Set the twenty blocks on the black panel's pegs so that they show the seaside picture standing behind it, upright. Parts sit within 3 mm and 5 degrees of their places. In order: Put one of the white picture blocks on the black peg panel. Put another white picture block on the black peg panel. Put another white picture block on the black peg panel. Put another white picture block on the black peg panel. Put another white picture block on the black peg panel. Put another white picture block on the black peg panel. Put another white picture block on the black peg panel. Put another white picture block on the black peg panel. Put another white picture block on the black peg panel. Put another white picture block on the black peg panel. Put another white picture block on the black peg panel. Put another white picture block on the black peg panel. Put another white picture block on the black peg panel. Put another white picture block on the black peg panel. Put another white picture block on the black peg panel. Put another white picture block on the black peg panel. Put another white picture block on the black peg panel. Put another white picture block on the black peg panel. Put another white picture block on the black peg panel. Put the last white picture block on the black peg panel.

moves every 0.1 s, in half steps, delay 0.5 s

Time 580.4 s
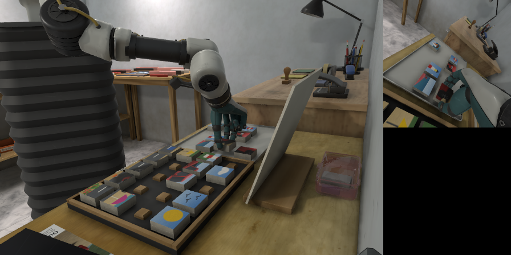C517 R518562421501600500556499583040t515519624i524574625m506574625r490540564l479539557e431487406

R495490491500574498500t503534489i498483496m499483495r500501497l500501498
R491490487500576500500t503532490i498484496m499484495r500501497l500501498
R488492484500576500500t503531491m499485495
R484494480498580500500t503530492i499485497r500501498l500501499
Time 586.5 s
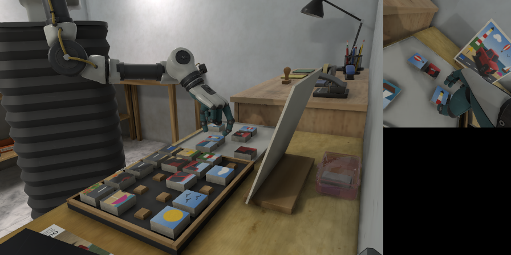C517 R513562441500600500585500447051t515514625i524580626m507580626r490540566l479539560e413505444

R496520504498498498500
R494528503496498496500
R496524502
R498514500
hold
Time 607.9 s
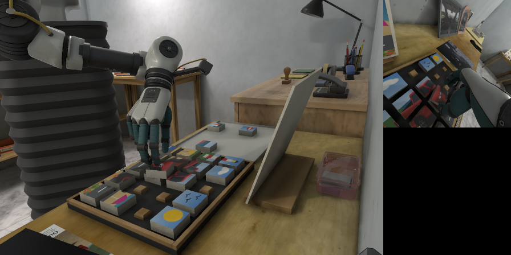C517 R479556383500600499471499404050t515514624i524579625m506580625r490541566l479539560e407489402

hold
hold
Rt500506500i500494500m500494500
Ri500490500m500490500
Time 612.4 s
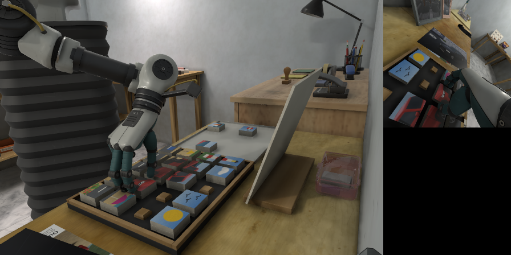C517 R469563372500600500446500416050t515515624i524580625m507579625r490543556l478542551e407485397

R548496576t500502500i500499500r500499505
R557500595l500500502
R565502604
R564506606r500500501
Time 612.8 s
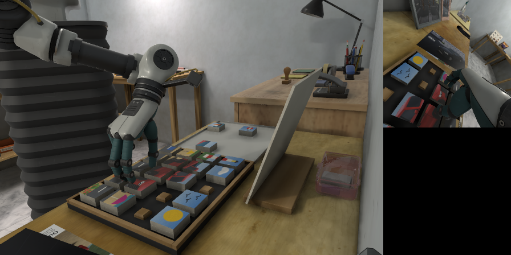C517 R471557374500600500446500416054t515512624i524580625m507580625r490541560l478540555e408483394

R565506604500498500500
R565506604
R565506604
R561508602
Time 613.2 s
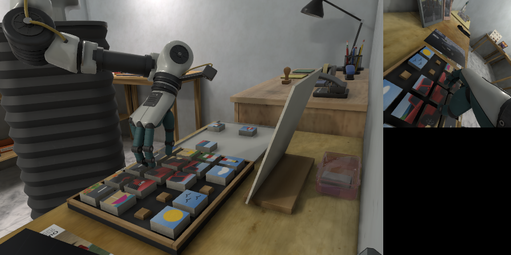C517 R481557391500600500446500416051t515513624i524580625m507580625r490540565l478539559e415495412

R555508595
R549508580
R535508560
R524506539
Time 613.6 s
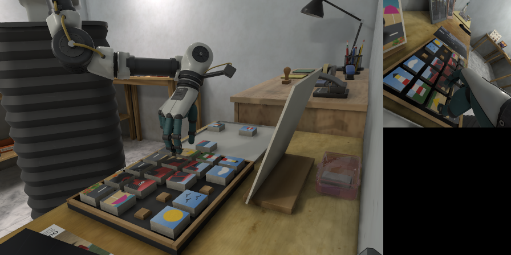C517 R494559412500600500446500416051t515514624i524579625m507580625r490540566l478539559e428501434

R510502519
hold
hold
hold
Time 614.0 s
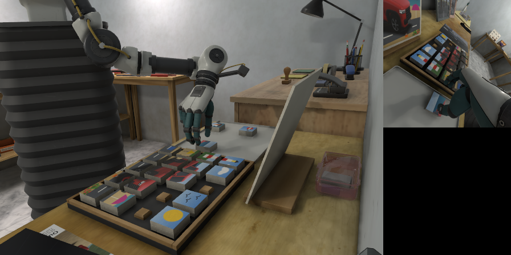C517 R504561428500600500446500416051t515514624i524579625m507580625r490540566l478539559e439499450

hold
hold
R496496500
hold
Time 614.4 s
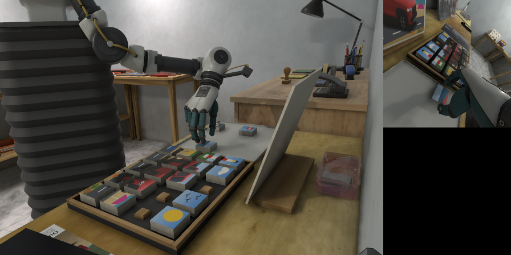C517 R506562430500600500446500416051t515514624i524579625m507580625r490540566l478539559e441498452

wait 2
R498510502498498502500
R498524502496496502500
R498526502
R500518502
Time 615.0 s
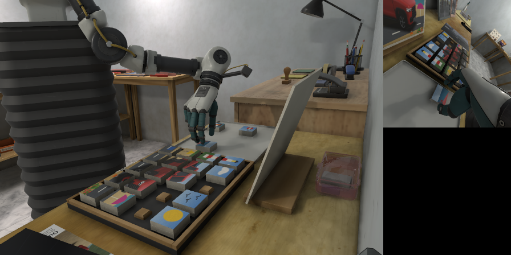C517 R506562430500600500446500416051t515514624i524579625m507580625r490540566l478539559e440499451

R500508502
R500502502t500506500i500494500m500494500
Rt500504500i499498500m500498500
R500496500t501516498i499492499m499492498r500500498l501500499
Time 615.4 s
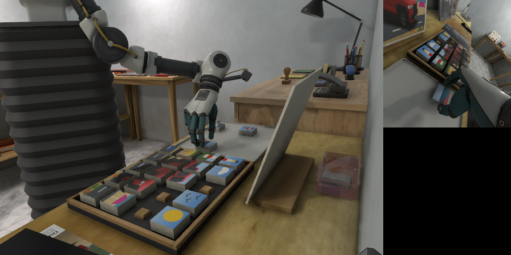C517 R505566430499600498448498415051t515514624i524579625m507580625r490540566l478539559e441498453

R500486500t500499500i500499500m500495500r500500501l501500500
R498474500t500503500i500498500m500498500r500500501
R496462498502500500500t501518497i499491499m500492498r500500499l500500499
R495458491502500498500t503535490i498484497m499486495r500500497l500500497
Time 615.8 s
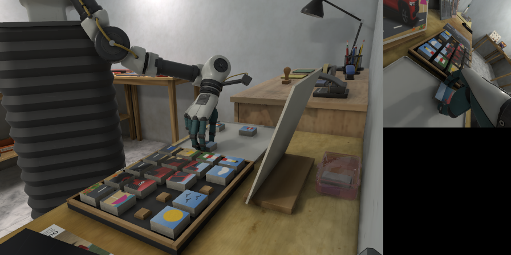C517 R506567430499600498448498415045t515517624i524576625m507577625r490540566l478539559e442498453

R491462475502500498500t504539486i498481495m499482493l501500497
R481474456r500500497l501501497
R474480433t503539486i499478495m500480493r500500497
R468484414500502500500l500500498
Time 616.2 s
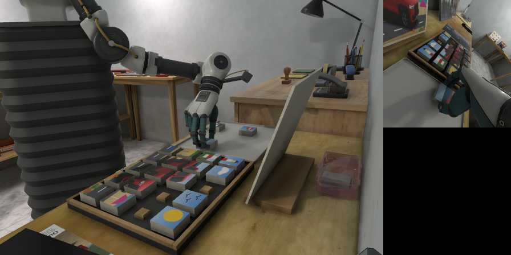C517 R506564430499600499448498415042t515518625i524575625m506575625r490540566l479539559e441498452

R463486403i498479495r500500497l500500498
R463488401t503537487i497481495m499482494l500500498
R463492403t504534489i498483496m499483495r500501497l500501498
R465492403t503531490i498484496m499484495l500501498
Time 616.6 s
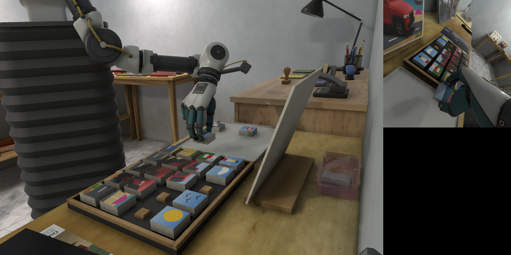C517 R503558422500600500448500415040t515520624i523575625m506575625r490540561l479540555e436500444

R463494403t503530491m499485496
R465492401t503529492i498485497r500501499l500501499
R463494403500502500500
R467496406
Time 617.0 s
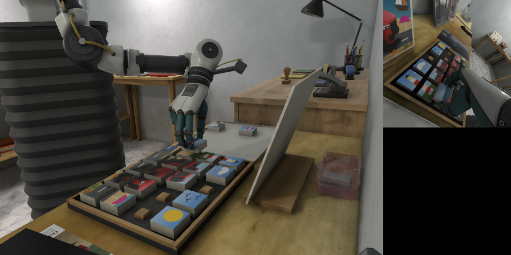C517 R496557402500600500447500415040t514520624i524574625m507575625r490540558l479540553e429499427

R468502414t503529492m499486496r499501499
R472504426
R478504445t503530491m500485495r500501499
R486504462t503531490i499484496
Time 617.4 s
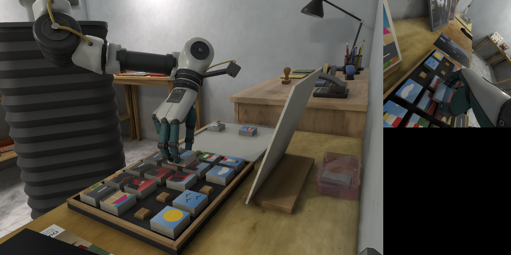C517 R488556380500600500447500415040t515519624i523575626m506575625r490541557l478542551e422492409

R494502483t503532490i499483496m500484495
Rt504533490
Ri498483496m499483495
hold
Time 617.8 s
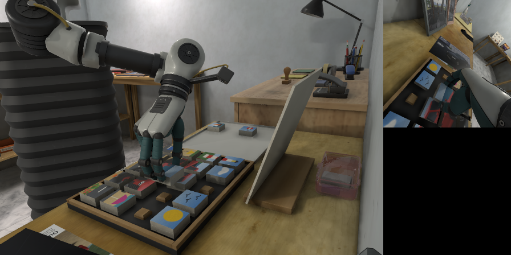C517 R483557367500600500447500416040t515520624i523575626m506575625r490542556l478542551e419485399

hold
hold
hold
R502496504t502532490m499485495
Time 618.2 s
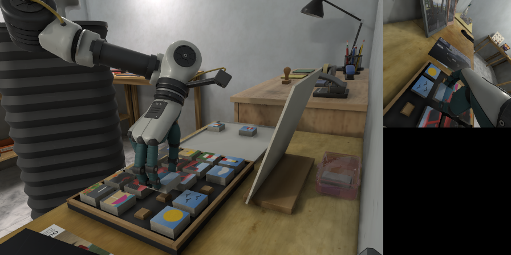C517 R482558364500600500447500415040t515520624i524574625m507574625r490543556l478542551e419484398

hold
hold
hold
R498514502
R496530504498498500500
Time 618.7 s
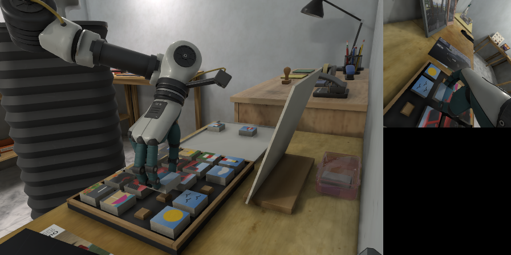C517 R482558364500600500447500416040t516519624i523574625m506574625r490543556l478542551e419484398

R496530504
R500516504t502525494i499487498m500488497
R500508502500500500500t500509499i500496499m500496499
R500506502t500499500i500501500m500501500
R500500500t500497500i500503500m500503500
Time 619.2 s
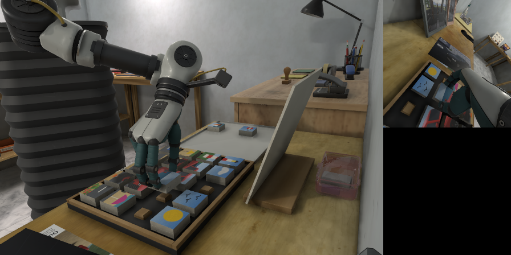C517 R482561364500600500447500415040t515519624i523574625m506574625r490543556l478542551e419486400

R500494500t500496500i500504500m500504500
Ri500503500
R498492502t500496500
R498486502i500499500m500499500
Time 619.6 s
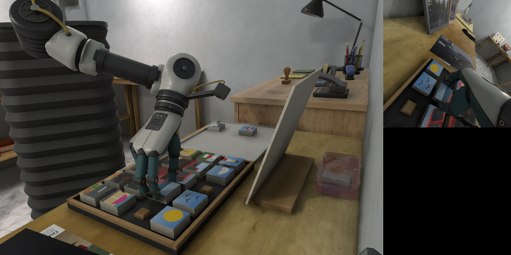C517 R482564364500600500447500415042t515518625i523575625m506575626r490543556l478542551e420488402

R500478502t500494500i500501500m500501500r500499502l500499501
R502468504500498500500t500497500r500497503l500499503
R507464507500492500500t500500499i500501500r500498506
R520472516500478500500t500502500r500499504l501498506
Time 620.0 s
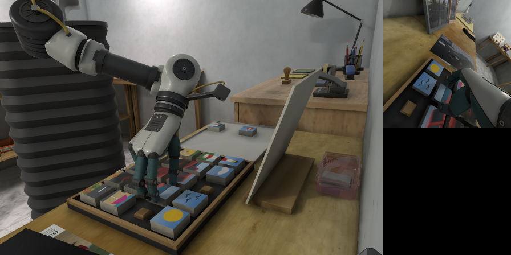C517 R482564364500600500447500415048t515516625i523579626m506579626r490543556l478542551e420487402

R537486532500460500500r500500503l500500503
R557494551500438500500r500500502l500500503
R573496567500422500500t500501500r500500502l500500502
R580498576500414500500r500500502
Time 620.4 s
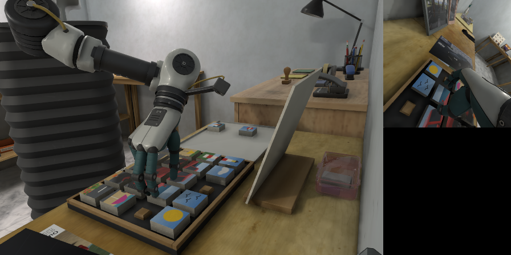C517 R482559365500600500449500414053t515512624i523580626m506580626r490540559l478541553e418485398

R581500582500414500500r500500502
R580500588500412498500r500500502l501500501
R580500592500412498500
R574502593500412498500
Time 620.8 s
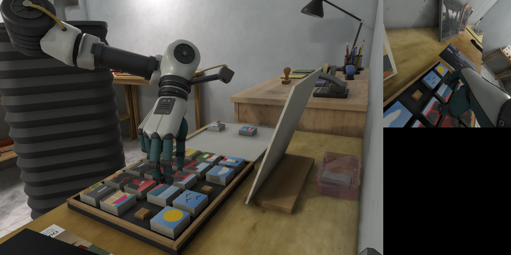C517 R490557371500600500478500402052t515513625i523580626m506580626r490540563l478540557e417489403

R573502599500412498500
R567502602500412498500
R565502604500412500500
R559502603500412500500
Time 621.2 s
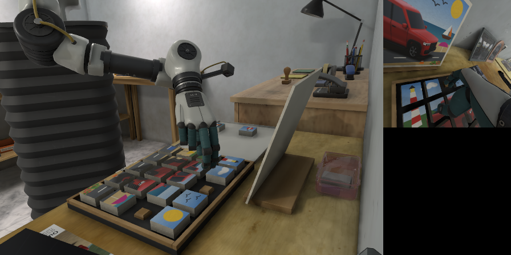C517 R506558388499600500537500407051t515514624i523580626m506580626r490540565l479539559e417494411

R556502605502412498500
R549502602502416498500
R541502599502420500500
R537502597502422500500
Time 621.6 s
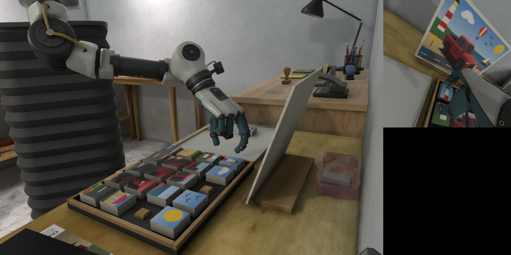C517 R520558407500600499583500444051t515514624i523580626m506580626r490540566l479539559e421497418

R533502594502422500500
R529504594502420500500
R525504594500418500500
R522504585500424500500
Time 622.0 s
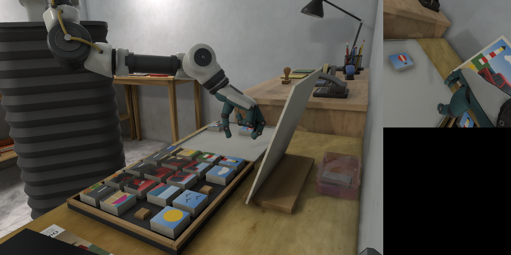C517 R532560429500600499600500507051t515514624i523580626m506580626r490540566l479539559e429498426

R518502573500432498500
R510500552502450500500
R506500533500466500500
R502498516500482500500
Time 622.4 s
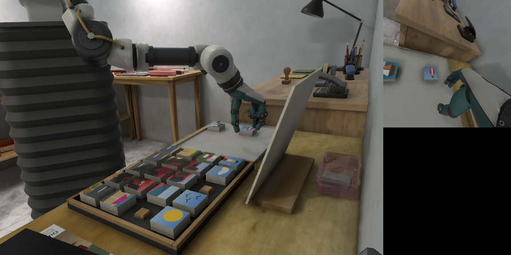C517 R538561445500600500586501552051t515514624i523580626m506580626r490540566l479539559e443495434

R497496508
hold
hold
hold
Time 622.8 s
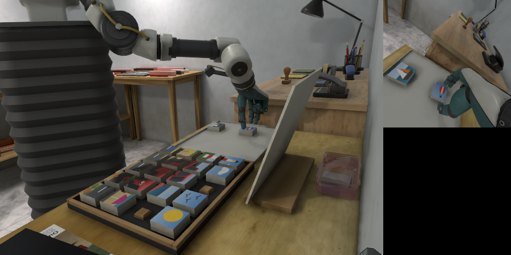C517 R542562459500600500555500583051t515514624i523580626m506580626r490540566l479539559e455489442

hold
hold
R498496500
hold
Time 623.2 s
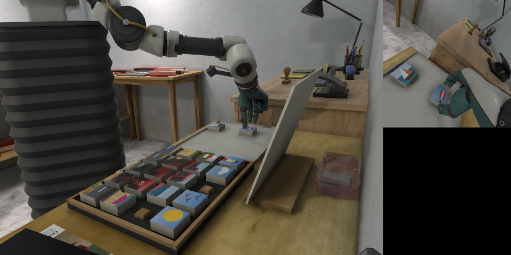C517 R542562460500600500553500585051t515514624i523580626m506580626r490540566l479539559e456488442

R496496500
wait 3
R496510500502500498500
R494522497504500496500
R492524497
R496516500
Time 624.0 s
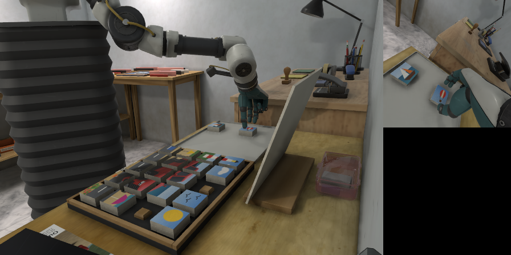C517 R542562459500600500553500585051t515514624i523580626m506580626r490540566l479539559e456488442

R498508502
Rt500506500i500494500m500493500
R496498504t500504500i500498500m500497500
R496494504t501516498i500492499m500492498r500500499l500500499
R496486502t500499500i500494500m500499500r500500501l500499500
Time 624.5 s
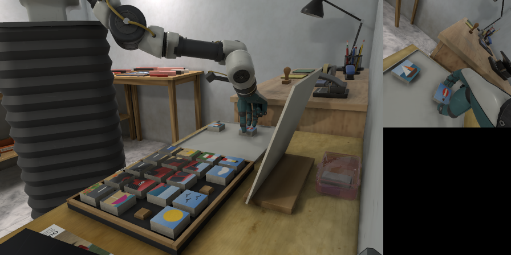C517 R541566459501600502553498585051t515514624i523580626m506580626r490540566l479539559e457487442

R496474500t500503500i500498500m500497500
R494462497498502500500t501518496i499491498m500490497r500501499l500500499
R493456493496504502500t503535490i499486497m500484495r500500497l501500497
R485464472498514502500t504540486i498482495m499482493
